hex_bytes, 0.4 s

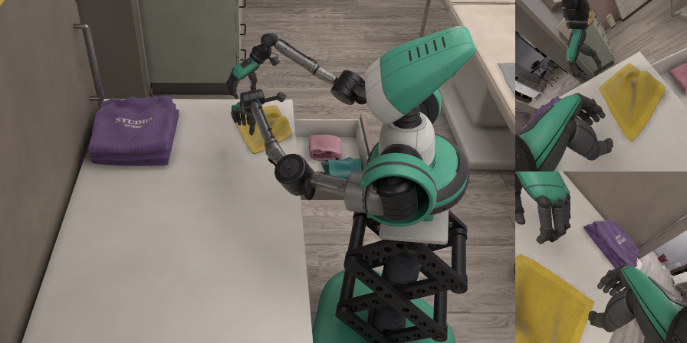R -43 1220 1795, 0 100 0, -94 -1 -35, 45, tips 15 17 124, 21 76 126, 4 76 126, -13 77 122, -28 79 110. L -19 1223 1596, 1 100 2, 26 2 -96, 41, tips 15 -19 124, 21 -75 125, 4 -75 125, -13 -75 122, -27 -77 109. Base. Camera 2139, 1 67 74, 100 -1 0

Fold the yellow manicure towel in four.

8047F58F380080080087C8008008008008008008008008008008008008008008008018088FC7FB7F07FF92C800800800800800800800800800800800800800800800800800800
